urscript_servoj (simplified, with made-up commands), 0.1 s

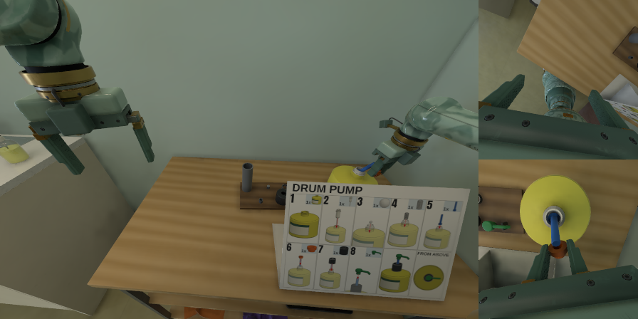R joints 103 91 -91 91 122 -104 -146, 412 -585 186, 12 -1 -99, -2 -100 1, 29. L joints 139 30 -108 97 160 -110 97, 458 129 363, 0 0 -100, 0 -100 0, 110. Torso joints 298. Base. Camera 165 -26 547, 76 -23 -61, -29 -96 0
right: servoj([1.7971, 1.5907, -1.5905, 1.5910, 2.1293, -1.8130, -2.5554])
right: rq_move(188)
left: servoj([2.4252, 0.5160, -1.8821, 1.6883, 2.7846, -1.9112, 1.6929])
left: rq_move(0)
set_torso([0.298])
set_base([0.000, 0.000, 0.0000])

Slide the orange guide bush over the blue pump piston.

right: servoj([1.7903, 1.5564, -1.5885, 1.5540, 2.1235, -1.8035, -2.5620])
right: rq_move(207)
set_base([0.000, 0.000, 0.0001])
